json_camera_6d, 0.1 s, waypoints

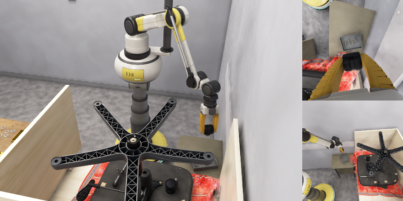R 317 171 1485, 3 90 43, 99 -10 14, 47. Camera 1889, 0 -82 -57
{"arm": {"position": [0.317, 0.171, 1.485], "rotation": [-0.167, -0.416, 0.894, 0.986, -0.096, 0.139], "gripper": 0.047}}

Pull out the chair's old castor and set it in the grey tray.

{"arm": {"position": [0.316, 0.190, 1.498], "rotation": [-0.167, -0.416, 0.894, 0.986, -0.096, 0.139], "gripper": 0.038}}
